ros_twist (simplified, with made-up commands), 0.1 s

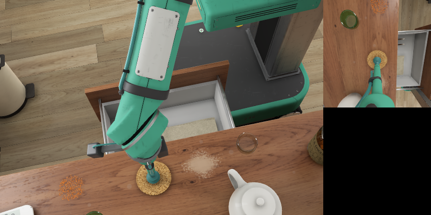R 414 539 203, 0 0 -100, 8 -100 0, 40. Camera 393 800 1074, -4 -45 -89, -97 22 -7

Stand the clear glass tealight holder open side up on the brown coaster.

twist: {linear: {x: -0.072, y: -0.012, z: 0.109}, angular: {x: 0.00, y: 0.00, z: 0.00}}
gripper: {position: 0.040}
